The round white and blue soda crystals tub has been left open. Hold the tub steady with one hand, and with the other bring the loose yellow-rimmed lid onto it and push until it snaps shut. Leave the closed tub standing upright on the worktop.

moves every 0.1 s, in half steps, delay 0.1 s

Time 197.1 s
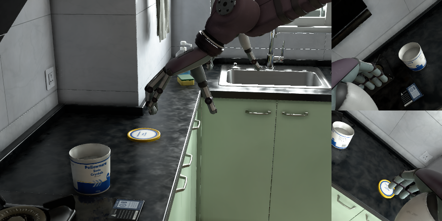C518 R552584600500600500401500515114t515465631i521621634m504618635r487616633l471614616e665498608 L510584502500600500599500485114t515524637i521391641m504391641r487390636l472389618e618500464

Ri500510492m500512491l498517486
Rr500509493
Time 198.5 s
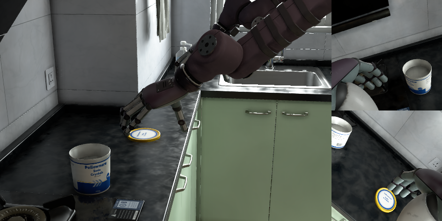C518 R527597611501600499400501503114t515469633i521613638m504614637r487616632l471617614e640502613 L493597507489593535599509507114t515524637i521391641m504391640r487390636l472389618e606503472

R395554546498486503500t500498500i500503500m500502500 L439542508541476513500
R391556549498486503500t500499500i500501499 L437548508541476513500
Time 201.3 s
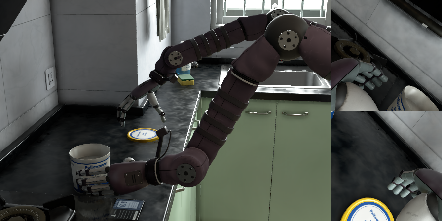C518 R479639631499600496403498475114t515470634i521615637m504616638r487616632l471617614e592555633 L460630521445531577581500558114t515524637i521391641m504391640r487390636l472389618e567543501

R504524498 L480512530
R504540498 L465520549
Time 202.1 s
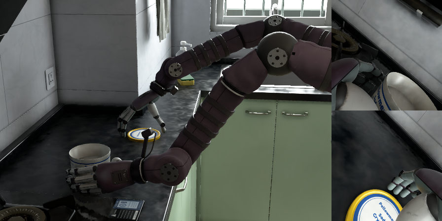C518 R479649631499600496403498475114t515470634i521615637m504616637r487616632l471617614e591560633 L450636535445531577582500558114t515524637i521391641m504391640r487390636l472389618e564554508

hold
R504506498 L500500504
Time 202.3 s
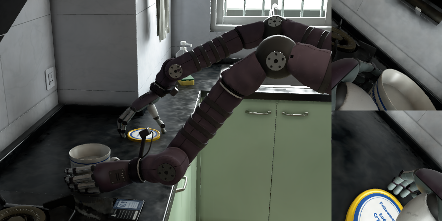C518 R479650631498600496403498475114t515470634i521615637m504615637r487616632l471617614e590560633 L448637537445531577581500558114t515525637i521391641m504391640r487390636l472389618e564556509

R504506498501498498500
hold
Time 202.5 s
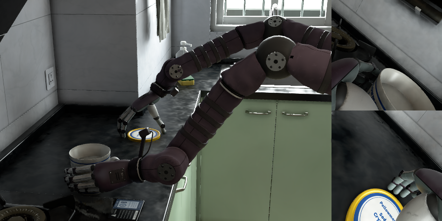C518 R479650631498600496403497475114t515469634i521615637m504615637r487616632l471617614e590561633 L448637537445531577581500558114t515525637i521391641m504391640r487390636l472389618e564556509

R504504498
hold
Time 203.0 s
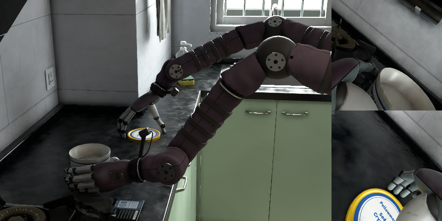C518 R479650631498600496403497474114t515469634i521615637m504615637r487616632l471617614e591561633 L448637537445531577581500558114t515523638i521394641m504393640r488393636l472391619e564556509

R504490498 Li500505500m500505500r500505500l500507501
Li500505500m500505500r500505500
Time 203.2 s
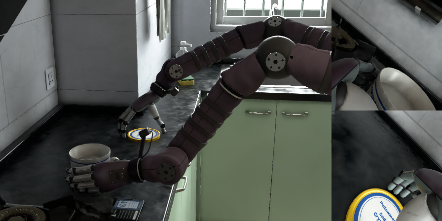C518 R479650631498600496403497474114t515469634i521615637m504616637r487616632l471617614e591560633 L448637537445531577581500558112t515524638i521396641m504396640r488395636l472393620e564556509

Li500505500m500505500r500505500
Li500505500m500505500r500505500l500504500
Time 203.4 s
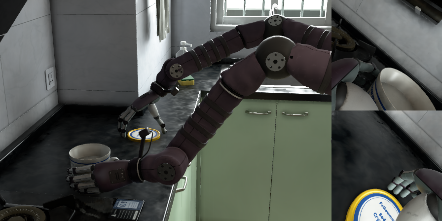C518 R480649631498600496403497474114t515469634i521615637m504616637r487616632l471617614e591560633 L448637537445531577581500558111t515526637i521400641m504400640r488399636l472399621e564556509

L505498499i500501500m500505500r500505500l500504500
L514496499m500505500r500505500l500504500
L530496504t500492503i500505501m500502500r500504500e509486512
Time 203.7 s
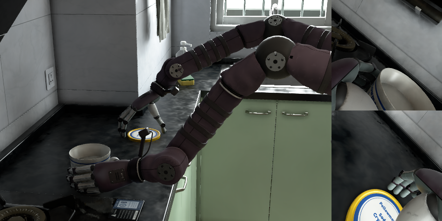C518 R480649631498600496403497474114t515469634i521615637m504616637r487616632l471617614e591560633 L448637537444531577581500558108t515525637i521401640m504402640r488403636l472402621e564556509

L543496507t500482506i500510501m500504500r500502500e513480517
L550498509t500475506i500514500m500506499r500504500
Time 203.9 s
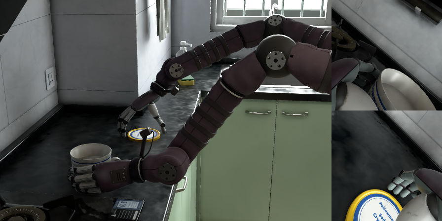C518 R479649631498600496403497474114t515469634i521615637m504616637r487616632l471617614e591560633 L450637537444531577581500558106t515524638i521401641m504403641r488405636l472404621e564555510

L549500508t500478505i499515500m500508499
L537500504t500479505i499519500m500512499l500503500
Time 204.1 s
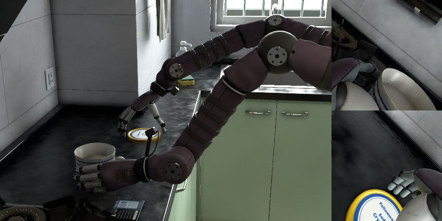C518 R480649631498600496403497474114t515469634i521615637m504616637r487616632l471617614e591560633 L453637538444531577581501558103t515519639i521400641m504401641r487403636l472404621e565553511

Li500519500m500512499r500506500
Lt499482504i500519500
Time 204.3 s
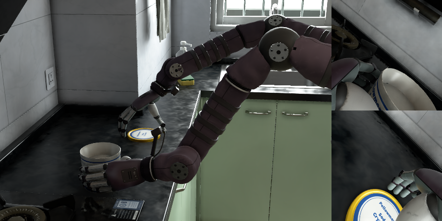C518 R480649631498600496403497474114t515469634i521615637m504616637r487616632l471617614e591560633 L457637538444531577581501558099t515516640i521401641m504402640r487404636l472405621e566551512

hold
hold
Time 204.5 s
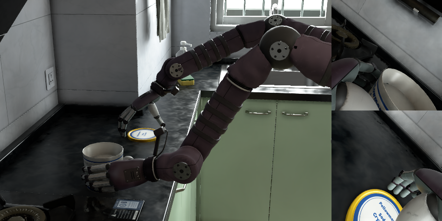C518 R480649631498600496403497474114t515469634i521615637m504616637r487616632l471617614e591560633 L457637539444531577581501558100t516517640i521402641m504403640r487405636l472407621e566551512

Rt500504503i500496503m500494503r500496503l501496503
hold
Rt500506503i500496502m500494502r500495503l501495503
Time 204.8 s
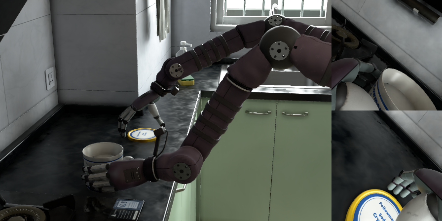C518 R480649631498600496403497474114t515470634i521615638m504615638r487615633l471617615e591560633 L458637539444531577581501558099t516517640i521402641m504403640r487405636l472407621e566551512

Rt500507503i500494502m500495501r500494501l501494504
Ri500495501m500495500r500494501
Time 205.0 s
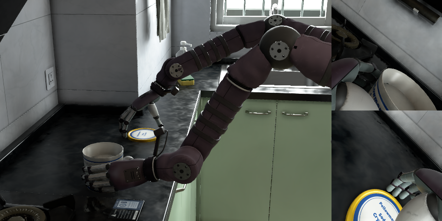C518 R480649631498600496403497474114t515473636i521611640m504610640r487612635l472613617e591560633 L458637539444531577581501558099t516517640i521402641m504403640r487405636l472407621e566551512

Rm500494500
Rt500498499i500499500m500499500r500495500l500495501 Lt498482504
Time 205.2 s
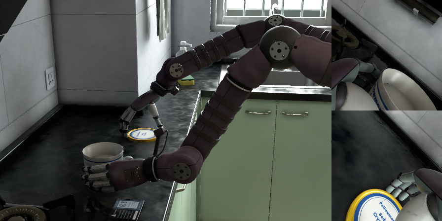C518 R480649631498600496403497474114t515477638i521608641m504607640r488608636l472609619e591560633 L458637539444531577581501558099t516517640i521402641m504403640r487405636l472407621e566551512

Rt500503501i500498500
Rt500508503i500496501m500499501
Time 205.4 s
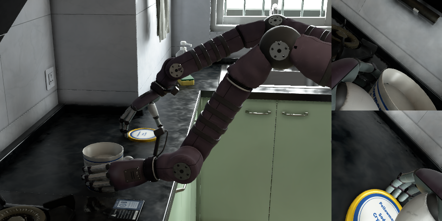C518 R480649631498600496403497474114t515476638i521607641m504606640r488605636l473606621e591560633 L458637539444531577581501558099t515517640i521402641m504403640r487405636l472407621e566551512

Rr500499500l500503498
Rm500498500r500499500
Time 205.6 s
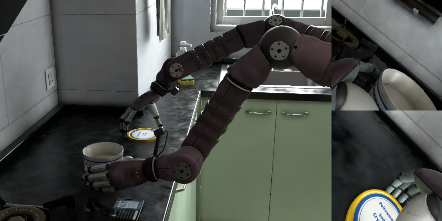C518 R480649631498600496403497474114t515477638i521607641m504607640r488603636l473600623e591560633 L458637539444531577581501558099t515517640i521402641m504403640r487405636l472407621e566551512

R501496498t500508503i500494501m500496500r500498500l500503497
R501490498r500497500
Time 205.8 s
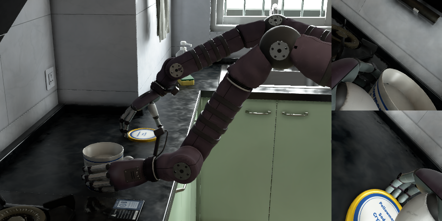C518 R480649631498600496403497474114t515478638i521607641m504607641r488603636l473600623e591560633 L458637539444531577581501558099t515517640i521402641m504403640r487405636l472407621e566551512

R502476497m500496500
R500456493
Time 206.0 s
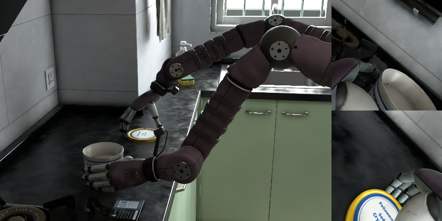C518 R480649631498600496403497474114t515478638i521606641m504606641r488602636l473602622e591560633 L458637539444531577581501558099t515517640i521402641m504403640r487405636l472407621e566551512

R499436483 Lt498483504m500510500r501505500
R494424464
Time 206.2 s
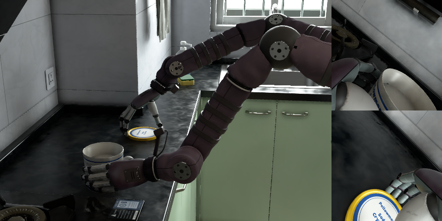C518 R479647631498600496403497474113t515478638i521606641m504606640r487601636l473603620e591558633 L458637539444531577581501558099t515517640i521402641m504403640r487405636l472407621e566551512

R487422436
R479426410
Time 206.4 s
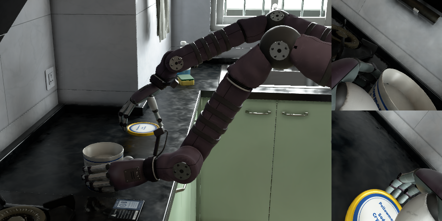C518 R479641630498600496403497475113t515478638i521606641m504606640r487601636l473603620e592555632 L458637539444531577581501558100t515518640i521402641m504403641r488405636l472407621e566551512

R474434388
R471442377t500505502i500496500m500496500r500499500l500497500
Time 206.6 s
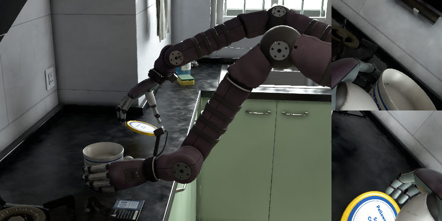C518 R477635624498600496403497474105t515483640i521602642m504603640r488600636l473603620e591551629 L458637539444531577581501558100t515518640i521402641m504403641r488405636l472407621e566551512

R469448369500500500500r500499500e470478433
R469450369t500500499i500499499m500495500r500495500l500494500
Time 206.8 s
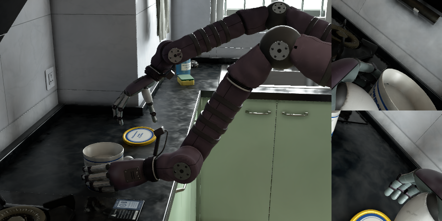C518 R475631614498600496403497474100t515486641i521600642m504602640r488600636l473602620e589548624 L458637539444531577581501558100t515518640i521403641m504404641r488405636l472407621e566551512

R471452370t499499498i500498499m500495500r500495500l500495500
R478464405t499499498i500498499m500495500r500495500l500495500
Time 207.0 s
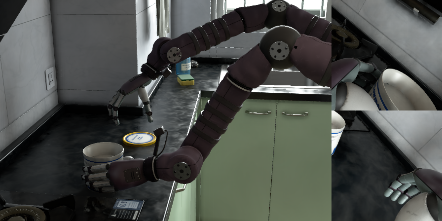C518 R472627604498600496403497474096t516488641i521598641m504599640r488598636l473599620e587546619 L458637539444531577581501558100t515518640i521403641m504404641r488405636l472407621e566551512

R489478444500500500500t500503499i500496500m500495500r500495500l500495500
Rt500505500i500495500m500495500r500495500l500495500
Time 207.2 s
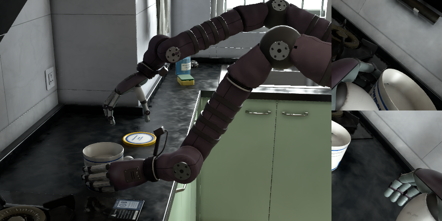C518 R470623595498600496403497474094t515487640i521597641m504596640r488595636l473595620e585544613 L458637539444531577581501558100t515518640i521403641m504404641r488405636l472407621e566551512

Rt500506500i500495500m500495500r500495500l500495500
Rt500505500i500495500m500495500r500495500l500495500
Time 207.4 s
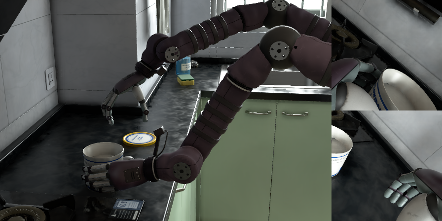C518 R469623593498600496403497475089t515490640i521594641m504593640r488591636l473592620e585544612 L458637539444531577581501558100t515518640i521403641m504404641r488405636l472407621e566551512

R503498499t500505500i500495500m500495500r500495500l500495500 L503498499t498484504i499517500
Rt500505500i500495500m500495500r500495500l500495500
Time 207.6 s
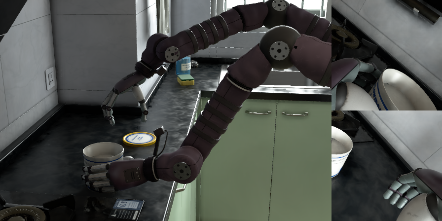C518 R469623592498600496403497475082t515494640i521591641m504589640r488588636l473589620e585544612 L458637539444531577581501558100t515518640i521403641m504404641r488405636l472407621e566551512

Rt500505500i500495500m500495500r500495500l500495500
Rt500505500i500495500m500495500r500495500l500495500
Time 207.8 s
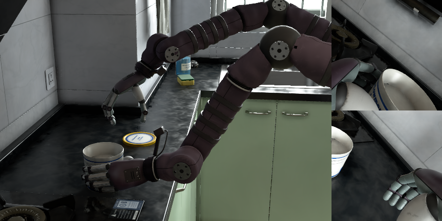C518 R469623592498600496403497475076t515496640i521588641m504586640r488585636l473585620e585544612 L458637539444531577581501558100t515519639i521403641m504404641r488405636l472407621e566551512

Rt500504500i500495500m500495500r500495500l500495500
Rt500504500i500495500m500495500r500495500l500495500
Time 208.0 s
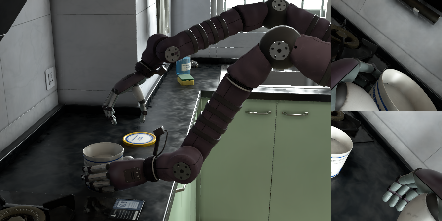C518 R469623592498600496403497475070t515500640i521585641m504583641r488582636l473582620e585544612 L458637539444531577581501558100t515519639i521403641m504404641r488405636l472407621e566551512

R503494499t500488500i500512500m500514500r500515500l500517500
R503486499t500475499i500525500m500524501r500527500l500527500
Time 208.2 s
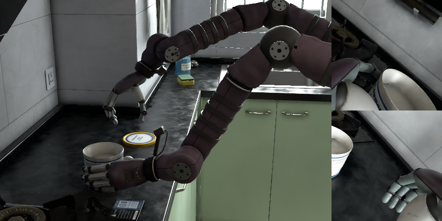C518 R469623592498600496403497475064t515502640i521582641m504580641r488579636l473579620e585544612 L458637539444531577581501558100t515519639i521403641m504404641r488405636l472407621e566551512

R503482499t500469494i500532496m500529498r500532498l499534494
Ri500521496m500521496r500522496
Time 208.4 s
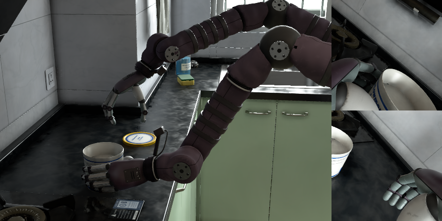C518 R469622593498600496403497475089t515490640i521595641m504594641r488594637l473596622e585544612 L458637539444531577581501558100t515519639i521403641m504404641r488405636l472407621e566551512

Rm500513496r500512497l499510495
Rm500506498
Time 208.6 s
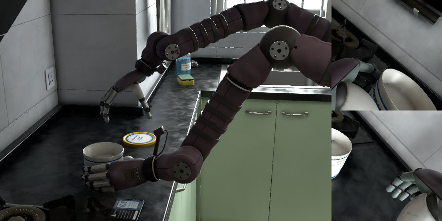C518 R469621593498600496403497475114t515472635i521613638m504610639r488612634l472614616e585544612 L458637539444531577581501558100t515519639i521403641m504404641r488405636l472407621e566551512

hold
hold
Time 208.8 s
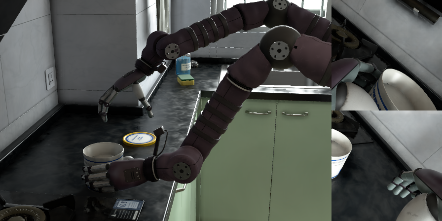C518 R469621593498600496403497475114t515469634i521615637m504615637r488616633l471616615e585543612 L458637539444531577581501558100t515519639i521403641m504404641r488405636l472407621e566551512

R506498520
R513498545
R520508575
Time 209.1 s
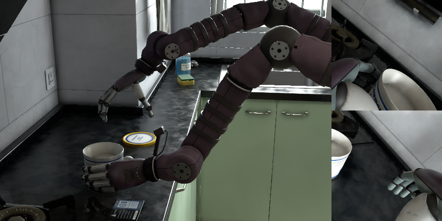C518 R470621593498600496403497474114t515469634i521615637m504615637r488616633l471616615e585544612 L458637539444531577581501558100t515519639i521403641m504404641r488405636l472407621e566551512

R525522597
R528542608501500498500
